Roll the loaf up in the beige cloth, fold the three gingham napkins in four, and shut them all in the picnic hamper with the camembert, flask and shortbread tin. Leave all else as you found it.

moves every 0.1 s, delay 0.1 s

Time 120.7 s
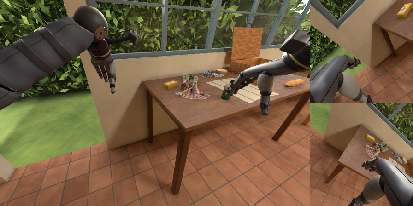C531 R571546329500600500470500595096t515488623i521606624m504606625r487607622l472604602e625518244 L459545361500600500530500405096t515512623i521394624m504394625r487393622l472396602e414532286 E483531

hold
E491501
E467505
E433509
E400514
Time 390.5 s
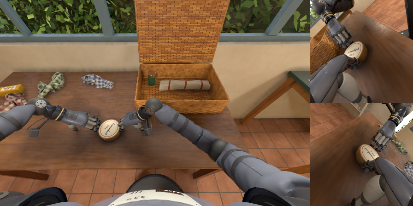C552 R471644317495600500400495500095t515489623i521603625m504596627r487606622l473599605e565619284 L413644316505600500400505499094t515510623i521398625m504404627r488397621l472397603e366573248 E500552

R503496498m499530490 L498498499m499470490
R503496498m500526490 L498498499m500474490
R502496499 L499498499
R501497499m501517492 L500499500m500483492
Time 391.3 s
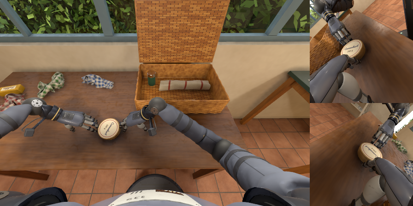C552 R475643317495600500400495500096t515487623i521606624m504617622r487607622l473601604e568619283 L409643316505600500400505499096t515512623i521394624m504382622r488393621l472396602e366572247 E500552

Rm500503499 L503499499m500498499
Rm500501499 Lm500499500
Rm500499500 Lm500501500
R499499500m500495502 L502500500m500504501
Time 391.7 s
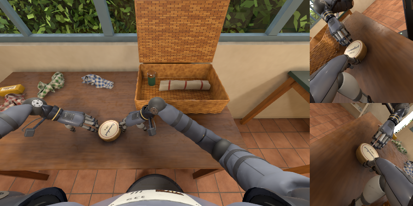C552 R475643316495600500400495499096t515487623i521606624m504617622r487607622l473601604e568619283 L410643316505600500400505499096t515512623i521394624m504383622r488393621l472396602e366572247 E500552

R498500500m500493502 L503500500m500505502
R497500500m500492502 L504500500m500507502
R496500500 L504500500m500506502
R496500500m500497501 L505500500m500505501
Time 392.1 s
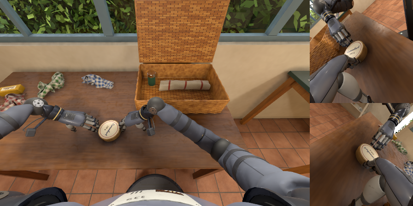C552 R474643316495600500400495499096t515487623i521606624m504609624r487607622l473601604e567619284 L411643316505600500400505499096t515512623i521394624m504389624r488393621l472396602e366572247 E500552

R496500500 L505501500m500503501
R497501500 L504501500
R497501500 L503502500m500499500
hold
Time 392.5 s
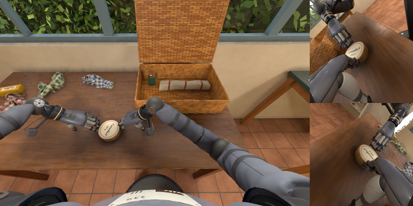C552 R472643317494600500400494499096t515487623i521606624m504603626r487607622l473601604e566619284 L412643317506600501400506499096t515512623i521394624m504397626r488393621l472396602e366573248 E500552

Rm500505499 Lm500496499
Rm500506499
Rm500507499 Li501499500m500494499
Rm500508499
R499502500 Lm500493499
Rm500509498 Lm500492499
Li500499500
R498500500m499509498 L502501499m500492498
R498498500m499509497 L502498499m499492498
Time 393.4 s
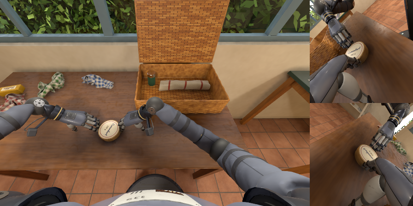C552 R472643317494600500400494499096t515487623i521606624m504604626r487607622l473601604e566619284 L412643317506600501400506499096t515512623i522394624m504396626r488393621l472396602e366573248 E500552

R498495500m499510497 L502496499m500491498
R499494500 L502495499
R499493499 L502494500m500492498
R499493499 L502493500m500492498
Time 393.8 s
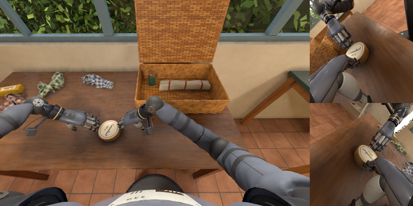C552 R472641317495600500400495499096t515487623i521606624m504606625r487607622l473602604e565618284 L413642316505600500400505499096t515512623i522395625m504395626r488393621l472396602e366572247 E500552

R498493499 L502493499m500493498
R498493500 L501493499
R499494500m501505499 L501493500
R500494500 L501494500
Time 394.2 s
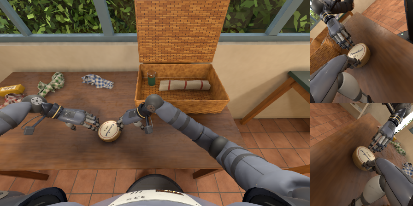C552 R472638317495600500400495499096t515487623i521605624m503609624r487607622l473602604e565617286 L413639316505600500400505499096t515512623i522395625m504391625r488393621l472396602e366570247 E500552

R500495500m501500500 L500496500m500501500
Rm500495501 Lm500505501
Rm500494501 Lm500506502
Rm500496501 Lm500504501
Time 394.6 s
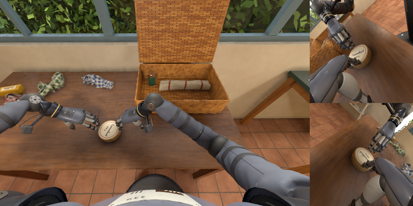C552 R472637317495600500400495499096t515487623i521606624m504611624r487607622l473602604e564617286 L413637316505600500400505499096t515512623i522395625m504390624r488393621l472396602e365570247 E500552

hold
R501499500500501500500 L500499500
R502498500500502500500 L499498500500498500500
R504494500500506500500 L497493500500494500500
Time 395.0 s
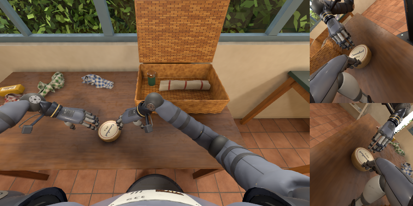C552 R472636317495600500400495500096t515487623i521606624m504607625r487607622l473602604e565617286 L413637316505600500400505499096t515512623i522395625m504394625r488393621l472396602e365570247 E500552

R507488500500512499500 L495488500500489501500
R510484500500516499500 L492484500499485501500
R512483500499517499500 L491481501499482501500
R513482501499518498500 L491480501500482501500
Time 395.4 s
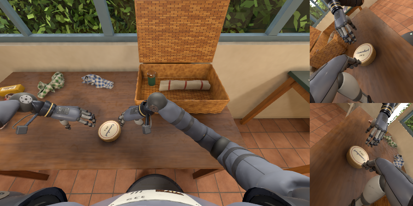C552 R475631317496600501402496518096t515487623i521606624m504607625r487607622l473602604e566618285 L410631317504600500402504481096t515512623i522395625m504394625r488393621l472396602e364563244 E500552

R512481502500518498500e507494507 L491481501500482502500
R512481501500518498500e507492509 L490481501500482502500
R512482501499518498500e505492509 L491481501499482501500
R510483501498518498500e503490512 L492483501498482501500
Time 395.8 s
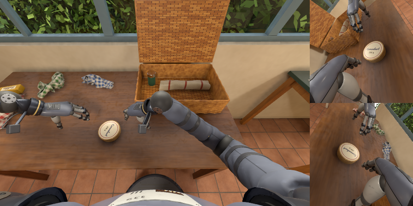C552 R481623317499600500410499544096t515487623i521606624m504607625r487607622l473602604e569616287 L406623317501600500411501455096t515512623i522395625m504394625r488393621l472396602e363548239 E500552

R507486502497518498500e502487515 L494487501497482502500e502480492
R505490502496517497500e500485516 L495490502496482503500
R503493503495517497500e497485516 L497492503495483503500
R501494502494517497500e495485516 L499494503494483503500
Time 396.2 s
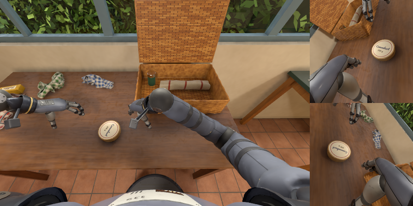C552 R484618318502600495425504566096t515487623i521606624m504607625r487607622l473602604e570611292 L403617318498600495426496433096t515512623i522395625m504394625r488393621l472396602e364538236 E500552

R501494502493517497500e494485516 L499495503494483503500
R501494502493516497500e494484515 L499495502494483502500
R501495503494517497500e494484514 L499495502494483502500
R501495503494517497500e494484514 L499494502493483503500
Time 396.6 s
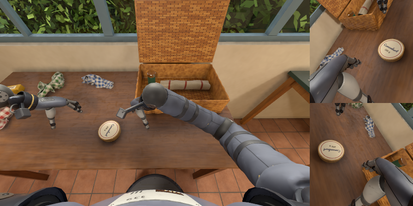C552 R484615319503599485444514582096t515487623i521606624m504607625r487607622l473602604e567605299 L403615318497599485445486417096t515512623i522395625m504394625r488393621l472396602e364535237 E500552

R501495502494517498500e494484513 L499495502493483503500
R502495502493517498500e495484512 L499495502494483503500
R502494503493517497500e494484511 L498495502494483503500
R502495503494516497500e495483511 L498494502494483503500
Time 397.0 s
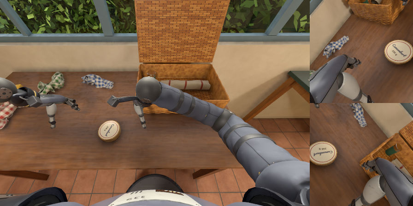C552 R485613319502597475468525591096t515487623i521606624m504607625r487607622l473602604e565598304 L402613319498597475469476408096t515512623i522395625m504394625r488393621l472396602e365534239 E500552

R502495502494516497500e495484510 L498495503493483502500
R502495502493517497500e494484509 L499495503493483502500e499508509
R501495502493517497500e495484509 L498495502493483503500
R501495502494517498500e496485508 L499495501494483503500
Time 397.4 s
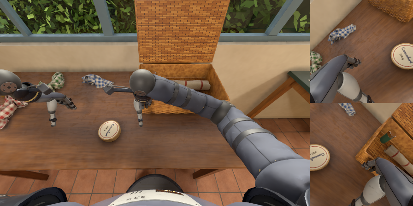C552 R486611320498594465492535593096t515487623i521606624m504607625r487607622l473602604e563591309 L402611319502594466494466406096t515512623i522395625m504394625r488393621l472396602e364537243 E500552

R502495502494517498500e497486507 L500495502494483502500
R500496501494516501500e499489505 L502496501494484499500
R496498500495515504500e502493503 L504498500494485495500
R493500499495515507500e505495502 L506500499495485492500
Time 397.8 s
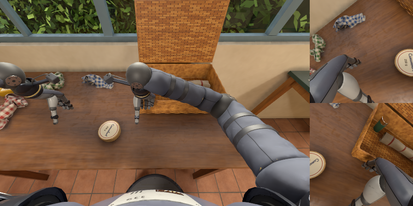C552 R485609320491591459513542590096t515487623i521606624m504607625r487607622l473602604e561585312 L402609320509591459514458410096t515512623i522395625m504394625r488393621l472396602e367530248 E500552

R490500498496514509500e508496501 L509501497496486491500
R490501497496514511500e509498500 L510501497497486490500
R490501497496514511500e508504498 L510501497497486489500
R490502497496515511500e504511495 L510502497496485489500
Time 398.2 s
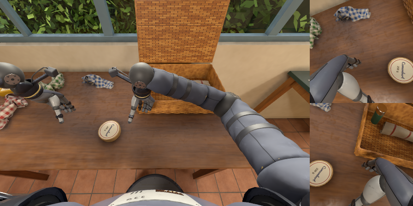C552 R480609319468584457527552581096t515487623i521606624m504607625r487607622l473602604e564583312 L407609319533585458528449419096t515512623i522395625m504394625r488393621l472396602e366531249 E500552

R489501497496515511500 L510502496496485489500
R490502496496514511500 L510501496496486489500
R490502496496514511500 L510501496496486489500
R490502496496514511500 L510502497496486490500e497514492
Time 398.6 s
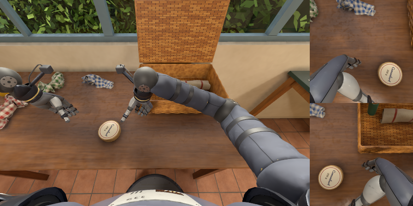C552 R475610318446575462535561571096t515487623i521606624m504607625r487607622l473602604e566589309 L412609317555575463536439429096t515512623i522395625m504394625r488393621l472396602e365537245 E500552

R489502496496514510500 L510502496496486490500e498509492
R489502496497515510500 L510502496496486489500e499502492
R489502495497515511500 L511502496496486489500e500494493
R489502495496514511500 L511502495496485490500e502489496
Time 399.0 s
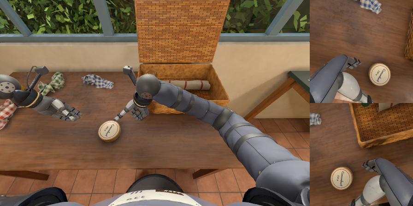C552 R469610317428563472539571559096t515487623i521606624m504607625r487607622l473602604e566596305 L417610316573563472539429441096t515512623i522395625m504394625r488393621l472396602e364541242 E500552

R489502496496514511500 L511502496496485490500e502486496
R489502496496515511500 L511502496497486489500e502488496
R488502495496515511500 L510502496497486489500
R488502495496514511500 L510502495496485489500
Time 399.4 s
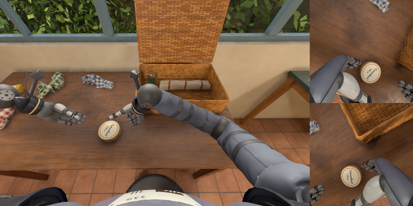C552 R464610315414549486538580546096t515487623i521606624m504607625r487607622l473602604e565604300 L422610315586549487538420454096t515512623i522395625m504394625r488393621l472396602e364536240 E500552

R488502495496514511500 L511502495496485489500
R489502495497514510500 L511502495496486490500
R489503495497513509500 L510502496496488491500
R492502496498510507500 L508502497497491493500
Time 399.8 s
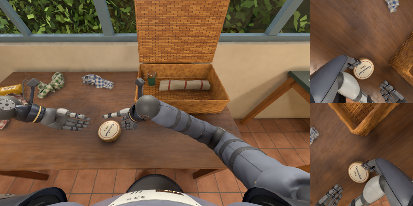C552 R458611314406535502533588534096t515487623i521606624m504607625r487607622l473602604e562612293 L427611314594534504534412467096t515512623i522395625m504394625r488393621l472396602e365533238 E500552

R495501498499506504500 L504501498499494496500
R498500500499502502500 L502500499
hold
hold
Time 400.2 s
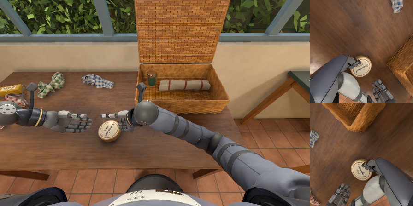C552 R456611314405530509531590530096t515487623i521606624m504607625r487607622l473602604e560615289 L429611314595530510531410470096t515512623i522395625m504394625r488393621l472396602e365532237 E500552

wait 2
Lt507496501i500496498m500499500
Lt537474501i501488495m500491499r499496499l500499499
Lt557444487i503472483m500474493r498488496l497495497
Lt549419467i505465475m500467487r496472485l494490493
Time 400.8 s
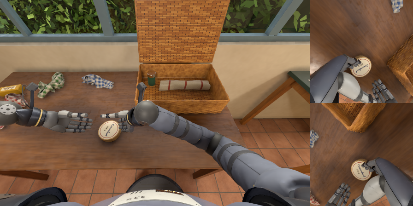C552 R456611314405529509531590530096t515487623i521606624m504607625r487607622l473602604e560615289 L429611313595530510531410470096t520509624i522395624m504393625r488393621l472396602e365532237 E500552

Lt510414453i504474478m501471484r496470480l490483485
Lt482438463m501480484r497479484l491485484
Lm500488489r498489490
Lt488488492l497496495
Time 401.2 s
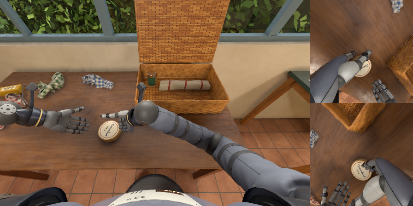C552 R456611314405529509531590530096t515487623i521606624m504607625r487607622l473602604e560615289 L429611313595530510531410470043t574416587i526360602m504356610r483362604l464384593e365532237 E500552

Lt495496497l499498497
Rt507505502i500503499 Lt498499500
Rt535525502i501513494m500508499r500504499l499503498
Rt556555488i504528483m500523495r499514495l497506497
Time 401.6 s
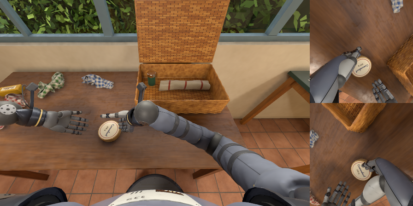C552 R456611314405529509531590530096t515487623i521606624m504607625r487607622l473602604e560615289 L429611313595530510531410470028t556396573i526360601m504347602r482355598l461379588e365532237 E500552

Rt550580468i505534474m500536486r497522490l492514490
Rt512586454i504524480m500534480r496525485l489520483
Rt485562463i502510490m500516488r496522483l491517483
Ri501503496m500509491l495508491
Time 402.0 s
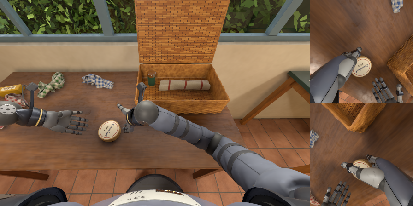C552 R456611314405529509531590530057t579570595i526639602m504643612r485630611l465614595e560615289 L429611313595530510531410470028t556396574i526360601m504347602r482355598l461380588e365532237 E500552

Rt491511492i501503496m500505495r499508492
Rt494505497i500502497l499502498
R500501499t495503499 L500501500
L501501500
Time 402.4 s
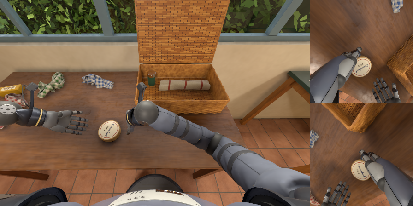C552 R456611314405529509531590530031t560602574i527644597m504653603r482644598l461621587e560615289 L429611313595530510531410470028t556396574i526360601m504347602r482355598l461380588e365532237 E500552

R498503500 L502503500
R497506500e500500500 L504506499
R495509500e500501499 L505509500
R495510500e500502498 L505510500
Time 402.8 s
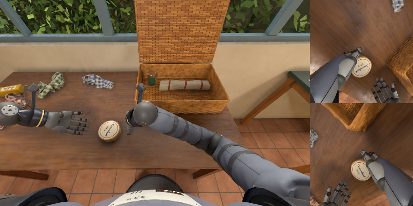C552 R456613314405530509531590530029t556604574i526643597m504653602r482645598l460623585e560616288 L430612313595530510531410470028t556396574i526360601m504347602r482355598l461380588e365533238 E500552

R495510499 L505510500
R495510500 L505510500
R495510500 L506510500
R495511500 L505510500
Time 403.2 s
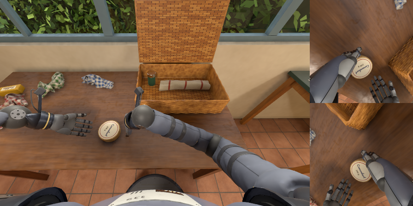C552 R453617314405529509531590530029t556604574i526643597m504653602r482645598l460623585e560617287 L432617313595530510531410470028t556396574i526360601m504347602r482355598l461380588e364538239 E500552

R495510499 L505510500
R496509500 L505509500
R497506500 L504507500
R498504500 L502504499
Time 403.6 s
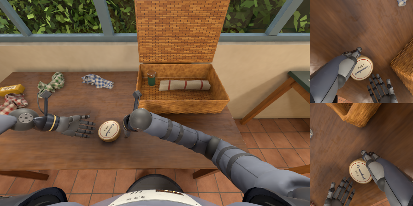C552 R451621314405529509531590530029t556604574i526643597m504653602r482645598l460623585e559618286 L434621314595530510531410470028t556396574i526360601m504347602r482355598l461380588e363543240 E500552

L501501500
L501500500
hold
hold
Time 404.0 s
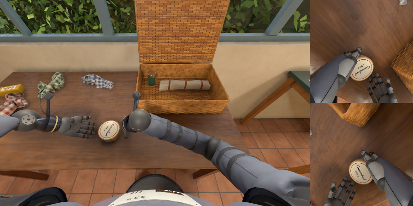C552 R451622314405529509531590530029t556604574i526643597m504653602r482645598l460623585e559618285 L435622313595530510531410470028t556396574i526360601m504347602r482355598l461380588e363544240 E500552

R499500500 L501500500
R497499500 L503500500
R495499500 L505500500
R495500500 L506500500
R495500500 L506500500
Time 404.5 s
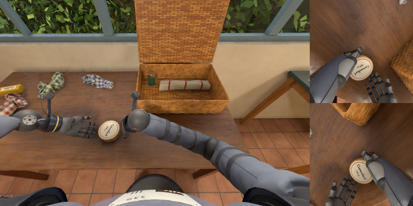C552 R449622314405529508531591530029t556604574i526643597m504653602r482645598l460623585e557618285 L436622314595530510531410470028t556396574i526360601m504347602r482355598l461380588e363545240 E500552

R494499500 L506500500
R494499500 L507500500
R494500501 L507500500
R494500501e495497503 L506500500
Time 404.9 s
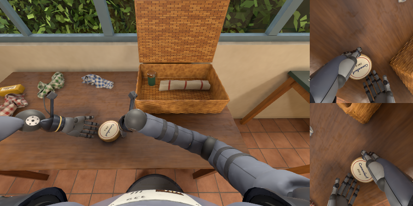C552 R447622314405529508531591530029t556604574i526643597m504653602r482645598l460623585e555618286 L438622314595530510531410470028t556396574i526360601m504347602r482355598l461380588e363548240 E500552

R494500500e495497503 L506499501
R495499500 L505499501
R497499500 L504500500
R498499500 Lr500499499
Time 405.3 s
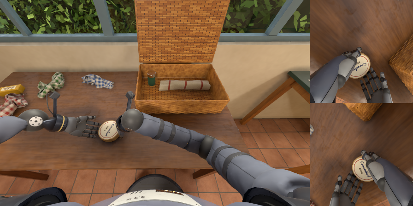C552 R444622314405530509531590530030t556604574i526643597m504654602r482645598l460623585e553617286 L441622314595530510532410470029t556396574i526360601m504346601r482355597l461380588e363551240 E500552

hold
Lm501501502r501501501
Lm501502502
Rm501498502 Lm501502503
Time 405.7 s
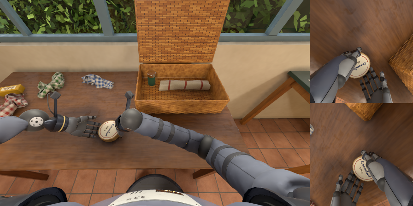C552 R444622314405530509531590529030t556604574i526643597m504654601r482646597l460623585e552617286 L441622314595530510532410470029t556396574i526360601m504345600r482354596l461380588e363552240 E500552

Lm500502502r500501500
Rm501498503 L502499500m500502503r500501501
R499500500 Lm500501501
R498500500m501497503 L503500500500500499500r500502502
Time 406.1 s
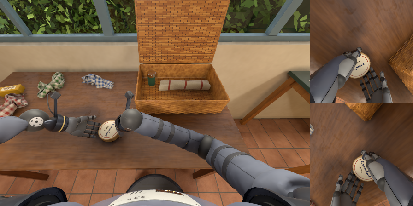C552 R444622314405530509531590529030t556604574i526643597m504655600r482646597l460623585e552617286 L441622314595530510532410470029t556396574i526360601m505345600r482354596l461380588e363552240 E500552

R496500500m500498502 L504500500m500503504
L505500500m500502502r501502502
R496499499m500496505r501498502 L505499500m499503503r501502503
Rm500495506 L505499499
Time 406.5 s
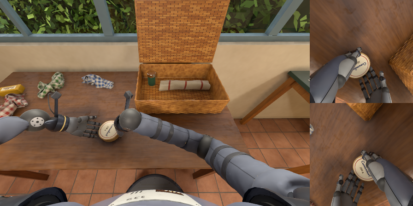C552 R443622314405531509532590529031t556604574i526643597m505656599r482647595l460623585e551617287 L442622314595531510532410471029t556396574i526359601m505345600r482354596l461380588e363553240 E500552

Rm500494507r501496504 Lm499503502
Rm500493508 Lm499504504
Rm500492508 Lm500503502r501503503
Rm500492509 Lm500505504
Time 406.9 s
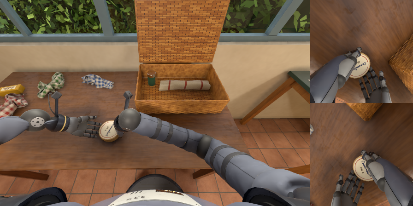C552 R443622314405531509533590529031t556604574i526643597m505656599r482647595l460623585e551617287 L442622314594531510533410471029t556396574i526359601m504345601r482354597l461379588e363553240 E500552

R497497499r501496504 L504499500m500502501r501503503
R497496499r501496504 L504497500m499503501
R496494499m500492509r501497504 L504495499m499501499r501503503
R496492499r501498503e501495506 L504494499m499501499r501503504
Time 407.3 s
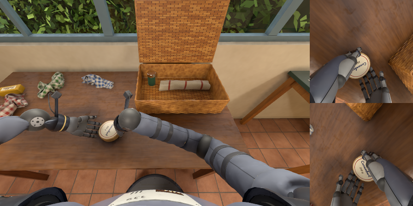C552 R443622314406532509533590529030t556604574i526643597m505655600r482645596l460623585e551617287 L442622314594531511533410471029t556396574i526359600m504345600r482355596l461379588e363553240 E500552

R497491499m499492508r501498503e502493508 L504493500i500497496m500500498
R498491499m499492508r501496505e500496505 L504492500
R497491499e499497504 L504492500i500498496m500502501r502505506
R497490499e500495507 L504492500i500498496m500503503r502506507
